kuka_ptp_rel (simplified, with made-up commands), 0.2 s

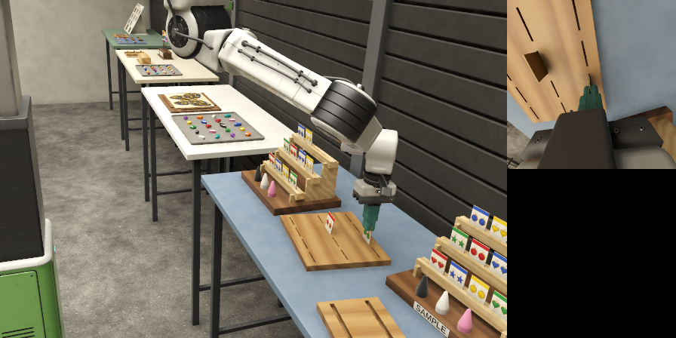R joints 63 77 -122 110 65 -66 -24, 765 -111 63, 0 0 -100, 99 -17 0, 1. Torso joints 590. Base. Camera 50 -1043 671, 35 86 -38, 93 -36 5

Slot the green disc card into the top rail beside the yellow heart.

PTP_REL {A1 0.18, A2 0.85, A3 0.83, A4 1.14, A5 0.80, A6 -0.77, A7 0.26}
GRIP(0.0)
